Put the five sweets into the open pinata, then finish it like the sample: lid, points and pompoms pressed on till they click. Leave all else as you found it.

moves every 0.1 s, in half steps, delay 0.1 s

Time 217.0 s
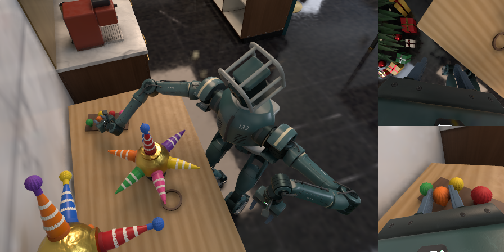C555 R358818490431537562567500574037e446762501 L567771329482597482431500572066e645750336

R554450515473506482500
R563466515463510476507
R560480509458512473500
R555490501455514470500
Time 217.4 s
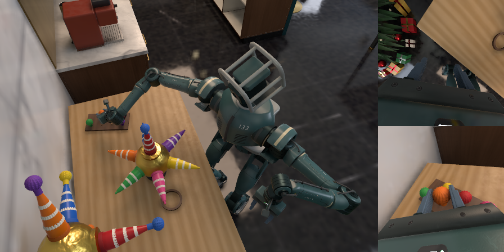C555 R367807493438554557570505571038e450755515 L567771329482597482431500572066e645750336

R553494500455516470507
R554494499455516470500
R557496498456518468500
R556494495459520467500
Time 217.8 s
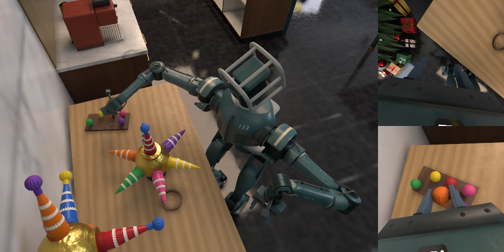C555 R378805493458581541578510561038e455753524 L567771329482597482431500572066e645750336

R558494496459520467500
R559492494461522468500
R561492494462522466500
R563492490463522465500
